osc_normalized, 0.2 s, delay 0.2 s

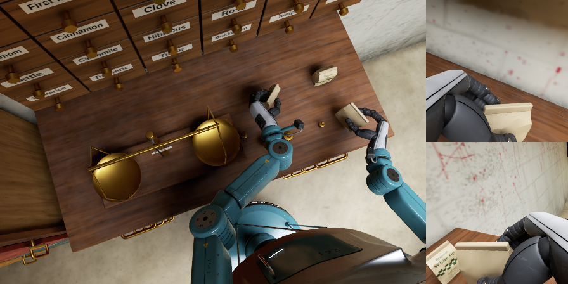R 398 -355 89, 82 26 -50, 31 -95 1, 31, tips 15 21 124, 21 67 125, 3 67 125. L 548 -128 81, 53 -63 -57, -77 -64 0, 29, tips 15 -23 124, 21 -67 125, 4 -68 125. Camera 299 154 1081, 17 -6 -98, -34 -94 0

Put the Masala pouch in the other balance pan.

[0.000, 0.000, 0.051, 0.000, 0.000, 0.000, 0.66, 0.000, 0.000, 0.000, 0.000, 0.000, 0.000, 0.000, 0.000, 0.000, 0.001, 0.001, 0.055, 0.000, 0.000, 0.000, 0.70, 0.000, 0.000, 0.000, 0.000, 0.000, 0.000, 0.000, 0.000, 0.000]
